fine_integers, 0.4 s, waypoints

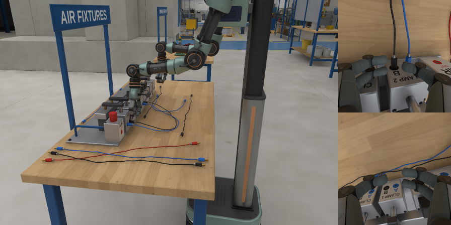R 460 -220 120, 0 0 -100, 17 99 0, 23, tips 0 -21 129, 12 20 131, -12 20 131. L 487 265 64, -2 24 -97, -4 97 24, 24, tips 0 21 129, 12 -20 130, -12 -20 131. Base. Camera 29 1460 584, 21 -91 -37, -98 -22 -1
46023,-21998,12026,2608,31301,66,2338,0,-2059,12913,1151,2002,13085,-1152,1976,13069,48718,26540,6437,627,-31048,-3796,2359,0,2082,12931,1152,-1995,13047,-1151,-1981,13070,0,0,0

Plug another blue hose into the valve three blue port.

45983,-21980,12040,2606,31296,71,2332,0,-2052,12915,1151,2019,13062,-1152,2037,13083,47486,26259,9000,623,-31028,-3797,2303,0,2068,12931,1152,-2030,13067,-1151,-2008,13087,14,1,-1
